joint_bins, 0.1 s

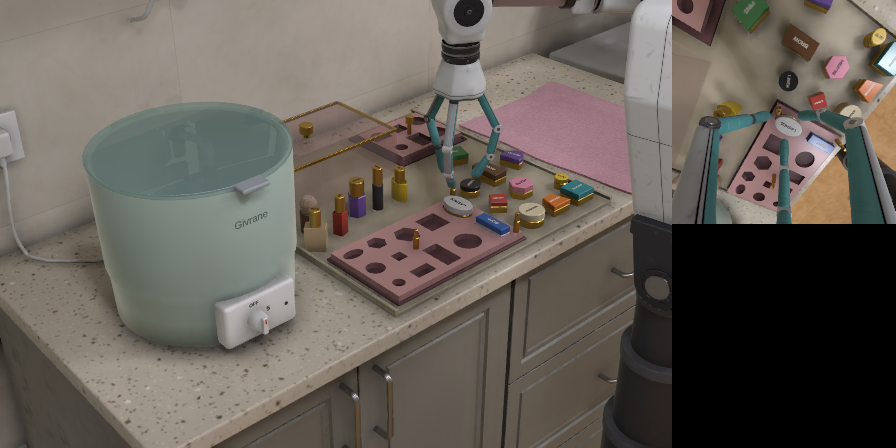R joints 62 49 -67 106 -108 95 62, 463 -174 82, 0 0 -100, -99 17 0, 49, tips 0 -30 199, 27 16 199, -27 16 199. Torso joints 435. Base. Camera -388 1062 879, 58 -63 -51, -75 -66 -4

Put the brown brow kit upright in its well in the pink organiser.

127 136 130 124 130 126 116 64 128 126 129 131 129 129 126 129 129 128 128 128 128
